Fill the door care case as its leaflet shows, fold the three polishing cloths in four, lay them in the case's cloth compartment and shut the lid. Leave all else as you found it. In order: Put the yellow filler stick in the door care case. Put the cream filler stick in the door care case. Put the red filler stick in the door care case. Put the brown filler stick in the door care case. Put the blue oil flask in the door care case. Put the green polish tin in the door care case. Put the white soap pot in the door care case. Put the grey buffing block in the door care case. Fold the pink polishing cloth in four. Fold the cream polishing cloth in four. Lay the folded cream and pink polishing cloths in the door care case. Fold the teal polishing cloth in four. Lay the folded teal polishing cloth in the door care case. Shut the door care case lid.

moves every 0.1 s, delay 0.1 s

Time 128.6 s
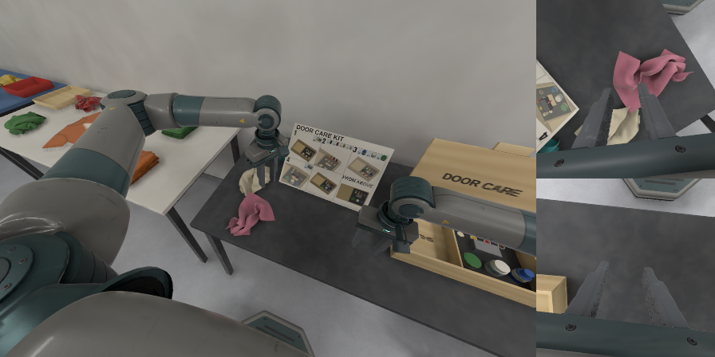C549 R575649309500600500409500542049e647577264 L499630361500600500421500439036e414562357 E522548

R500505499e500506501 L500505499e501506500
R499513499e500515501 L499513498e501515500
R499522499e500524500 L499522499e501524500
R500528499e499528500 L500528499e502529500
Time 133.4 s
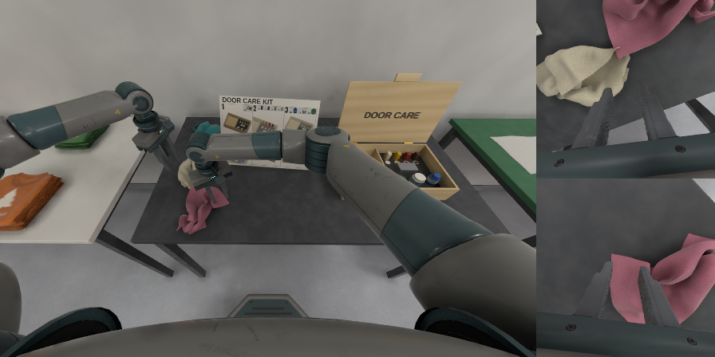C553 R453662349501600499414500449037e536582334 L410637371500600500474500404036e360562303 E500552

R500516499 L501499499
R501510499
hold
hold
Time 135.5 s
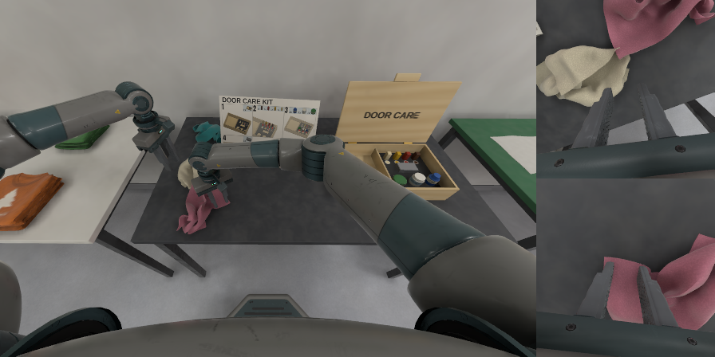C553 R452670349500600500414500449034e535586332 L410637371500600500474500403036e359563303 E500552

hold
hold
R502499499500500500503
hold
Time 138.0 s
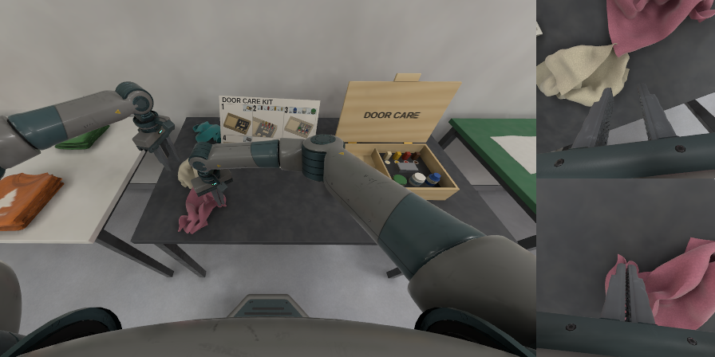C553 R452670349500600500414500448003e535586332 L410637372500600500474500403036e359563303 E500552

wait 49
R503501499
R504500499 L502499499
R506497498499499500500 L504499499500501500500
R509494496499498500500 L506500498
R513492494499497500500 L508500498500502500500
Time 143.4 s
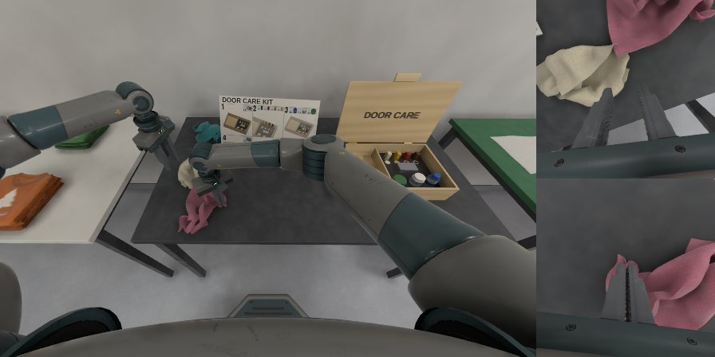C553 R453669349500600500415500448003e535586332 L410637371500600500474500403036e360563303 E500552

R517491491500497500500 L509501498500502500500
R522493489500496499500 L509501498500502500500
R525496487500496499500 L510501497500502500500
R528498487500496500500 L510501497500502500500
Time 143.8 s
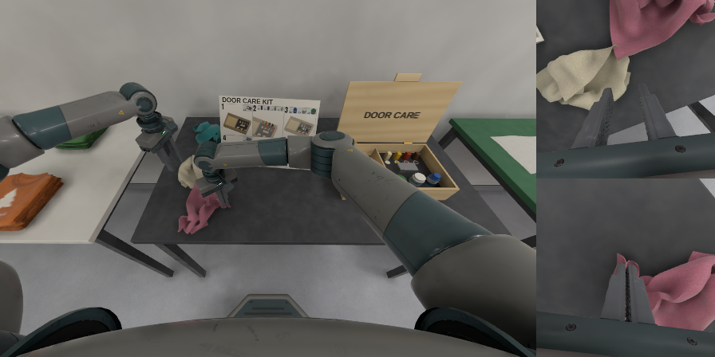C553 R458667346500600500416500445003e541585334 L412637371500600500472500404036e360563304 E500552

R529500486500496500500 L510501498500502500500
R530500485499496500500 L510501498500503500500
R529500485499496500500 L511501498
R529499485499497500500 L510501497500503500500
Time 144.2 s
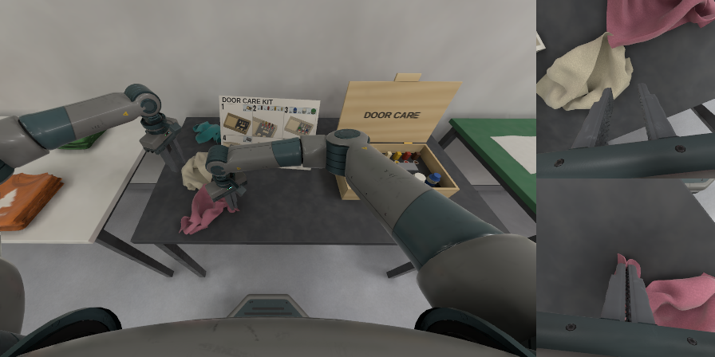C553 R467667342500600500419500441003e551585335 L415638371500600500469500405036e361564305 E500552

R528500485500497500500 L510501498
R527500486500497499500 L509501498500502500500
R525500488500497499500 L508501498
R519499491499497500500
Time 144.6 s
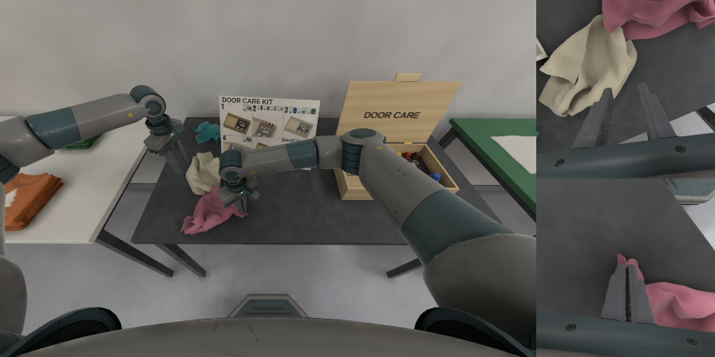C553 R476667337500600500422500438003e560585336 L418639370500600500467500406036e363564306 E500552

R512499494 L503499499500501500500
R506499496 L502499499
hold
hold
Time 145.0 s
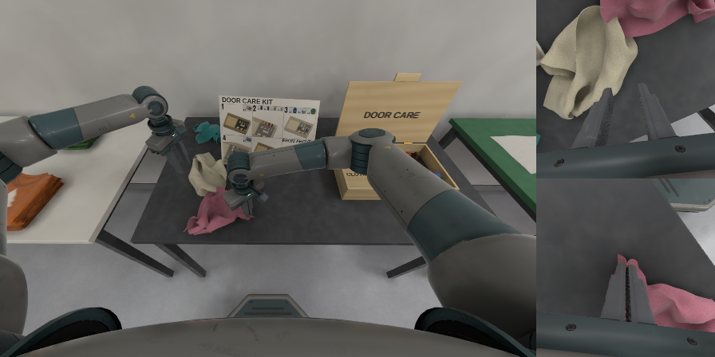C553 R481667335500600499423499436003e565585336 L419639370500600500466500406036e363565307 E500552

hold
hold
hold
L502498499
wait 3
L506503502
L512509506501501500500
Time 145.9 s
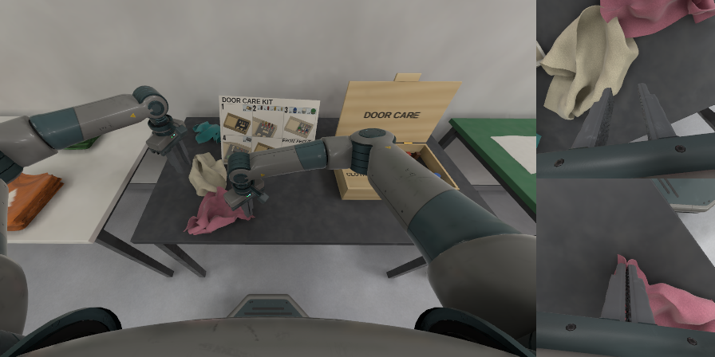C553 R481667335500600499423499436003e565585336 L420639370500600500466500406036e363564307 E500552

L523520513501503500500
L532528519501505501500
L538534521500506500500
L536536520500506500500
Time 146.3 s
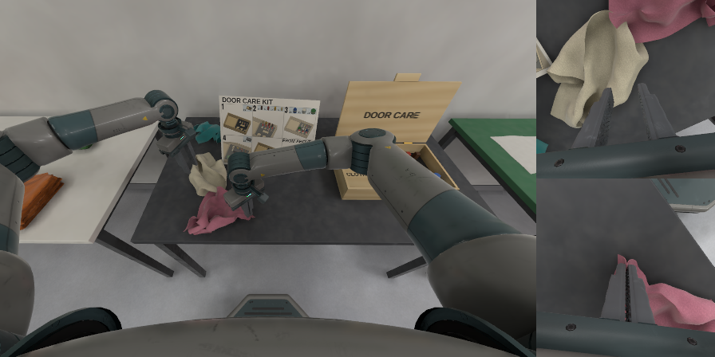C553 R481667335500600499423499436003e565585336 L426645374500600500463500407036e369568312 E500552

L526534515501504500500
L515532508
L506529503
L503527500
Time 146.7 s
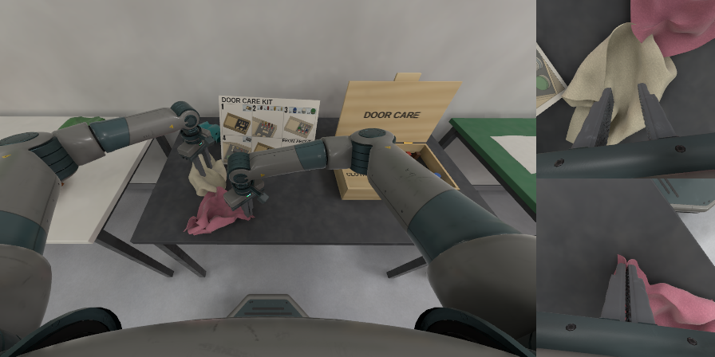C553 R481667335500600499423499436003e565585335 L435657380500600500458500409036e378574318 E500552

L501521499
L501514499
L501507499
L501502499
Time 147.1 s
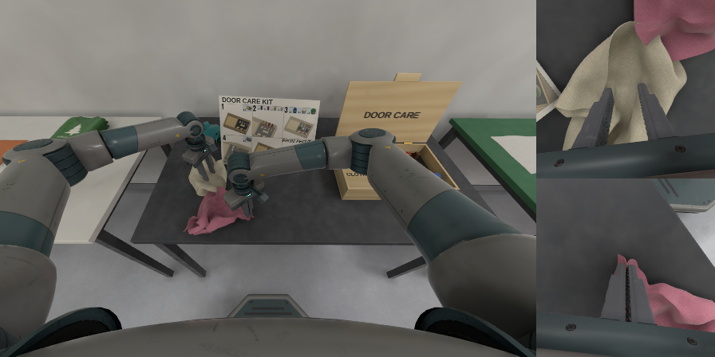C553 R481667335500600499423499436003e565585336 L436665380500600500458500409036e380579318 E500552

hold
hold
L501499499
L501501499
L501502499
